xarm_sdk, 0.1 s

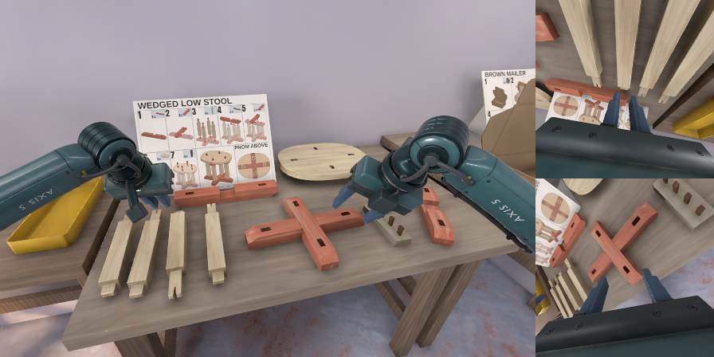R 482 -276 151, 48 18 -86, -39 -83 -39, 60. L 629 114 125, 48 -13 -86, 12 99 -8, 16. Base. Camera 117 -19 468, 84 -19 -51, -22 -98 0
right.set_servo_cartesian([481.6, -275.8, 150.8, -155.4, -19.5, -33.7])
right.set_gripper_position(462)
left.set_servo_cartesian([628.5, 114.2, 125.4, -174.6, 29.7, 175.7])
left.set_gripper_position(127)
base.move(0.0, 0.0, 0.0)

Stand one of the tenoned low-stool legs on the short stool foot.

right.set_servo_cartesian([463.9, -316.3, 149.6, -155.5, -19.5, -33.7])
left.set_servo_cartesian([630.6, 147.2, 80.8, -178.5, 21.1, 177.9])
left.set_gripper_position(386)
base.move(0.1, -0.2, 0.0)
